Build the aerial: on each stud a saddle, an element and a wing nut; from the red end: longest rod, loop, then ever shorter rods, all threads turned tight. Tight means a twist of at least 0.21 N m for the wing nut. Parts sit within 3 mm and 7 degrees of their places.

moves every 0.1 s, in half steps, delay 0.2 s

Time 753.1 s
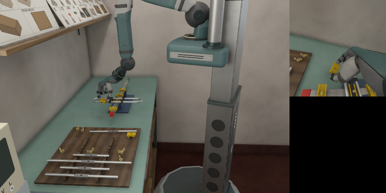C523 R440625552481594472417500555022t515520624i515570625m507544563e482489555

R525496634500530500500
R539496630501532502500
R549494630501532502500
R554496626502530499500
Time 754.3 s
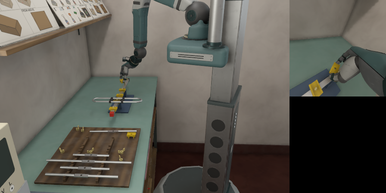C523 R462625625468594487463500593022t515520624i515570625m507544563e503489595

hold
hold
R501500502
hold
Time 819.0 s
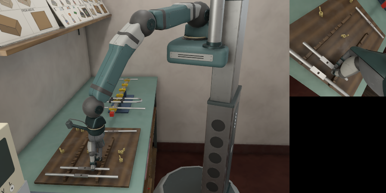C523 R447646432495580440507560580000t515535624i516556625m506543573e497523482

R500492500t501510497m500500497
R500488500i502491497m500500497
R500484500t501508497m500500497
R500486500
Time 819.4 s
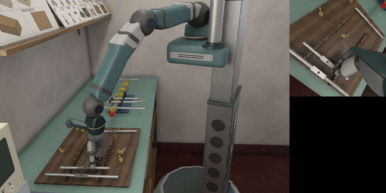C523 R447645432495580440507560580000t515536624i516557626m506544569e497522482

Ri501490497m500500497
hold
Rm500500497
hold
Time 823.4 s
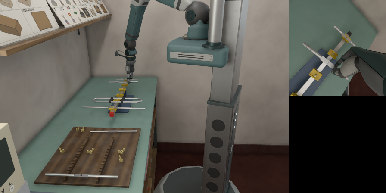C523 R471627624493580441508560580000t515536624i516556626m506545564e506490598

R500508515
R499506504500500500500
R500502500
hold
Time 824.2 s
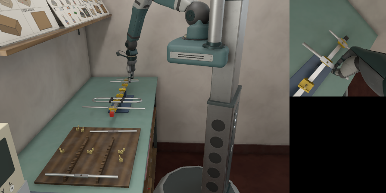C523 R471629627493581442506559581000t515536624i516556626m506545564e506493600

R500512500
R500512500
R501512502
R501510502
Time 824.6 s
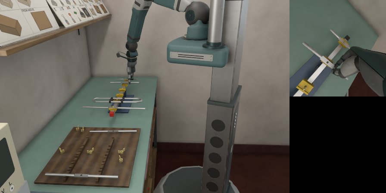C523 R471631627493581442506558581000t515536624i516556626m506545564e506495601

R501508502
R501506498
R501504496
hold
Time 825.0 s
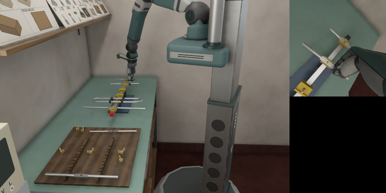C523 R471633627493581442506558581000t515536624i516556626m506545564e506496601

R500500500
R501500502
hold
hold
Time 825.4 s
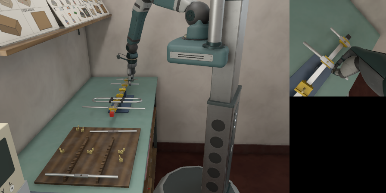C523 R471633627493581442506558581000t515536624i516556626m506545564e506497601

hold
Rt501504499i501495499
Rt500499500i500499500
Rt500498500i500502500
Rt500496500i499504500
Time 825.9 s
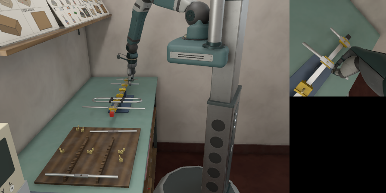C523 R471633627493581442506558581001t515535625i516557626m506545564e506497601

Rt500495499i499507499m500500502
Rt500496500m500499505
Rt500498500m500499504
Ri500501500m500498505
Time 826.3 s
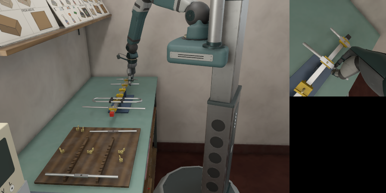C523 R471633627493581442506558581007t515531624i515561625m506545565e506497601

R501494504t500501500m500499504
R501482510m500499504
R500468500
R497458476m500500502
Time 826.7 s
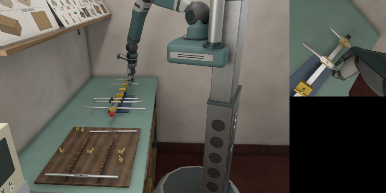C523 R471631628493581442506558581008t515530624i515564625m506542571e506496601

R493462438500502500500m500501502
R488476399500504500500
R486488375498506501500
R485494367
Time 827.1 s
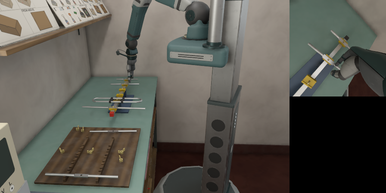C523 R470625620492581442506558581008t515530624i515564625m506543574e505486595

R485498367
R486500369
R486500369498498499500
R485500367498496499500
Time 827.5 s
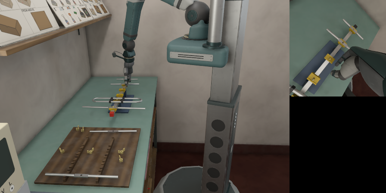C523 R466624590490581442508559580008t515530624i515564625m506543574e497481581

R485500367498494499500
R486500369499492498500
R483498368500492500500
R483500368500492500500
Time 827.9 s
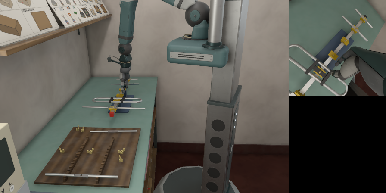C523 R464624566493580441506560580008t515530624i515564625m506543574e490479563

R483500368499490498500
R486500369499490498500
R483500368500492500500
R483500368500492500500
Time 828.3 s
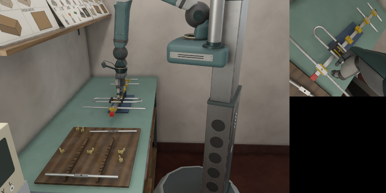C523 R460624539497580440501560580008t515530624i515564625m506543574e486479543

R483500368500492500500
R483498368500494500500
R483498368
R485500367500498500500
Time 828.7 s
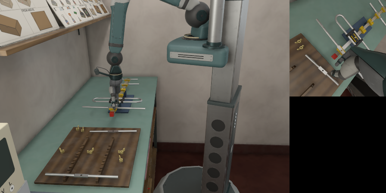C523 R457624508501580440497560580008t515530624i515564625m506543574e487480523

R486500369
R486500369500500500500
R486500369500502500500
R485500367500504500500
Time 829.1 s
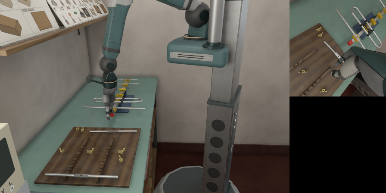C523 R454624481502580440496560580008t515530624i515564625m506543574e491485506

R486500369500506500500
R486502369500508500500
R486508369500510500500
R486514371500510500500
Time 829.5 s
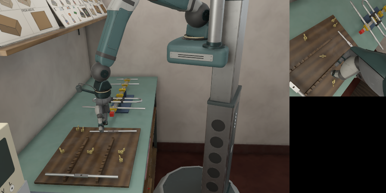C523 R450624454500580440500560580008t515530624i515564625m506543574e495493492

R487526381500510500500
R490538397500510500500
R493546429
R497548466499504502500
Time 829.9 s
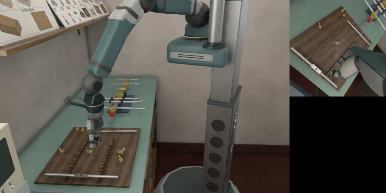C523 R447629429496580441507559580008t515530624i515564625m506543574e499510482

R497536490
R500518500
hold
hold
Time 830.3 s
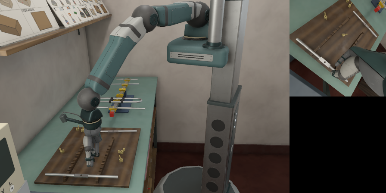C523 R447636424495580440508560580008t515530624i515564625m506543574e499520480

hold
R498514501500500500500
R498530501
R499542496
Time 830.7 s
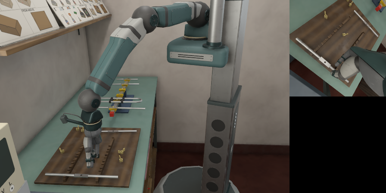C523 R447636424495580440507560580008t515530624i515564625m506543574e499521480

R497540490
R499530488
R499518490
hold
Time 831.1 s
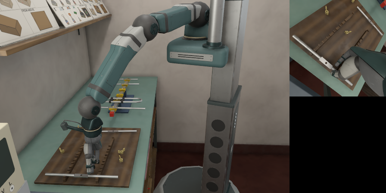C523 R446645423495580440508560580008t515530624i515564625m506543574e500531480

hold
hold
hold
Rt500505500i500496500
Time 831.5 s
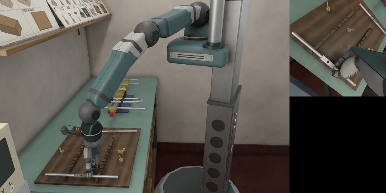C523 R446646422495580440508560580008t515530624i515564625m506543574e500533480

hold
Rt500505500i500495500
Rt500504500i501495500
Rt500504500i501495500
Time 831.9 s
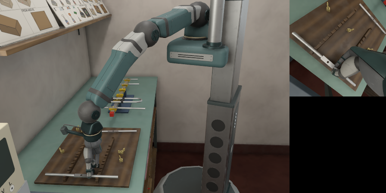C523 R446646422495580440508560580002t515535624i516560625m506543574e500533480

Rt500501499i500498499
Rt500505498i500495498m500500499
Rt501509497i501492497m500500497
R500498500t501510497i502491497
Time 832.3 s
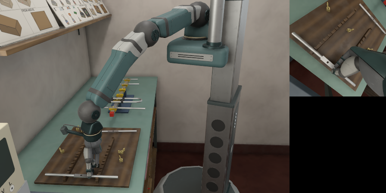C523 R446646422495580440508560580000t515536624i516558625m506543574e500533480

R500494500m500500497
R500488500m500500497
R500484500i501491497m500500497
R501486502m500500497
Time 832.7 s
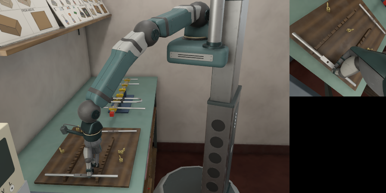C523 R446644422495580440508560580000t515537624i517557625m507543570e500532480

hold
Rm500500497
R502500499
Rm500500497
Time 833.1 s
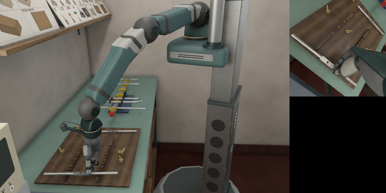C523 R446643422495580440508560580000t515537624i516557625m507544567e500529480

hold
R501498502
R501488502m500501498
R500474500
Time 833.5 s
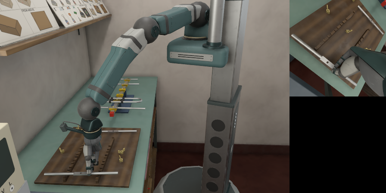C523 R447643422495580440508560580000t515537624i516557625m507544564e500529480

R498448499
R500430508
R504428545500496500500
R510442588500490500500
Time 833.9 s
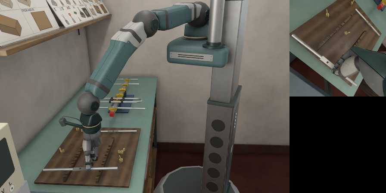C523 R446634422494580440507560580000t515537624i516557625m507545563e500519480

R513462621500488500500
R515480633500488500500
R515494635500490500500
R515498635500490500500
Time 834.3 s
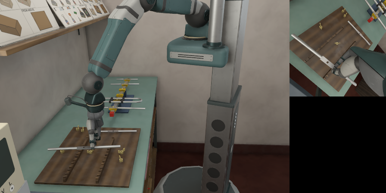C523 R449625444498579439501561579000t515537624i516557625m507545563e497497488

R515498635502492499500
R516498637502494499500
R516500637500496500500
R517502634
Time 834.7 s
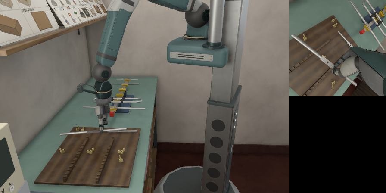C523 R453625472501579439496561579000t515537624i516557625m507545563e492487501

R515500635
R517500634
R517500634500502500500
R518500636500506500500
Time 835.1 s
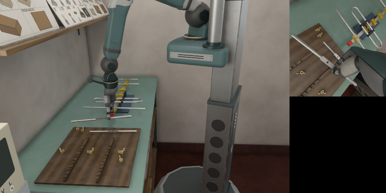C523 R456625499502580439495561579000t515537624i516557625m507545563e488482517

R516500637501508502500
R515500635501508502500
R517500634500508500500
R517500634500510500500
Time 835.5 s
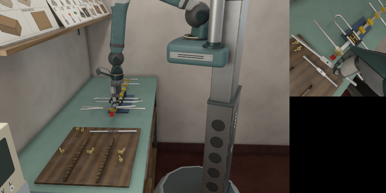C523 R460625527498580440498560580000t515537624i516557625m507545563e486480537

R518502636500510500500
R515502635501510502500
R515502635501510502500
R514504631502508501500
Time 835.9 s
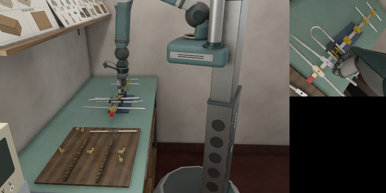C523 R464625555494580440503560580000t515537624i516557625m507545563e488479558

R513508611502506499500
R509510585500504500500
R506512550
R501512527
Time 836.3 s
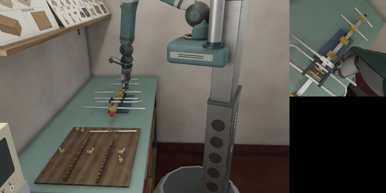C523 R467626577491580441507559580000t515537624i516557625m507545563e493482574

hold
R499502502500502500500
R500500500
hold
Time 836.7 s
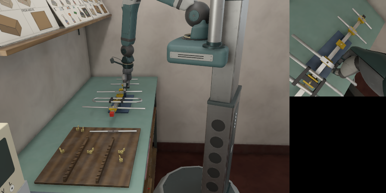C523 R467628581491581441508559580000t515537624i516557625m507545563e493483577

hold
R500504500501500502500
R500508500
R500512500501500502500
R500514500
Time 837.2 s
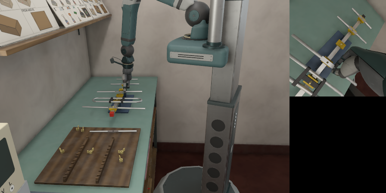C523 R467628581490581442508559580000t515537624i516557625m507545563e493484577

R500514500
R500512500
R501510502
R501508504
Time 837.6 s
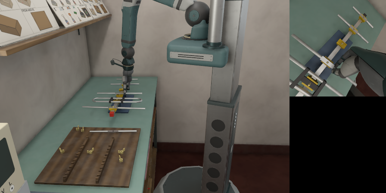C523 R467631581490581442507559581000t515537624i516557625m507545563e492486578

R500504500
R500502494
R501502496
R501502502
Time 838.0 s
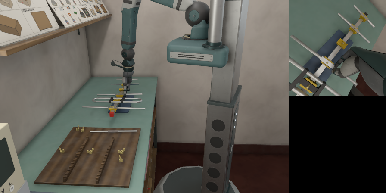C523 R467632581490581442507559581000t515537624i516557625m507545563e491487578

hold
hold
hold
Rt502507498i501493498
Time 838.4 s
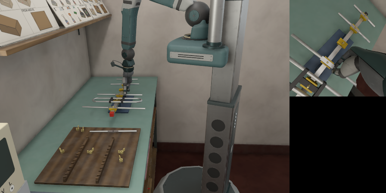C523 R467633581490581442507559581000t515537624i516557625m507545563e491488578

Rt500502499i500498499
Rt500499500i500501500
Rt500497500i500503500
Rt500496500i500504500
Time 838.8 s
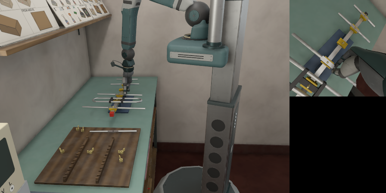C523 R467633581490581442507559581001t515536624i516558625m507545563e491488578

hold
Rt500497500m500499503
Rm500499504
R500498500i499501500m500499508
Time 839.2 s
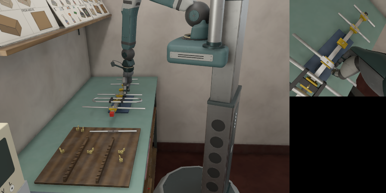C523 R467633581490581442507559581006t515532624i516562625m507545563e491488578

R502488506t500499500m500501505
R503476510m500500503
R501462489m499500502
R499458459
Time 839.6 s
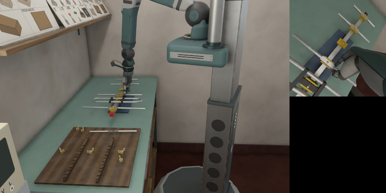C523 R467630582490581442507559581008t515531624i515563625m507544570e492486578

R493468417m500500502
R491484386498498499500m500500502
R490494370497496497500m500500502
R490496370497496497500m500500502
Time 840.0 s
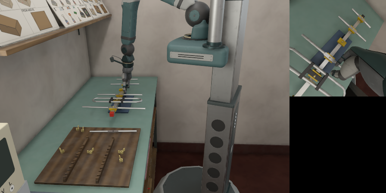C523 R466624567490580441507559580008t515531624i515563625m506543572e491479567

R492498367499494498500
R492500367499494498500
R492504367499494498500
R490508368499494498500
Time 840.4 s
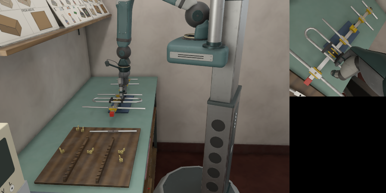C523 R464624543493580440505560580008t515531624i515563625m506543574e487478547

R490516370499496498500
R491524374499496498500
R492540392
R493552417499498498500
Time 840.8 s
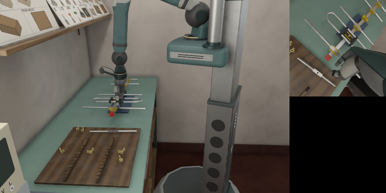C523 R462626517496580440504560580008t515531624i515563625m506543574e486481526

R497554453
R499546482
R499528498
hold
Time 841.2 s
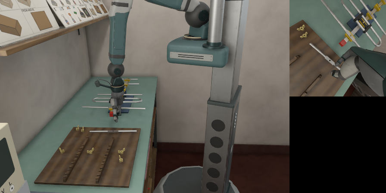C523 R461637502498580440503560580008t515531624i515563625m506543574e484492516

hold
hold
R500512500500500500500t500502500i500497500
R500526500t500508498i501491498m500500498
R500532500t500503499i501496499m500501500
